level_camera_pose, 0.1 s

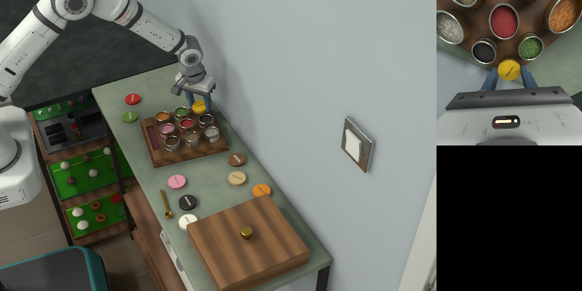R -101 1124 1384, 8 99 14, -89 1 47, 49. Base. Camera 1186, -3 68 73, 100 4 0
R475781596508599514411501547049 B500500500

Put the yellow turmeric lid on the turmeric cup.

R475782596508599514411501547059
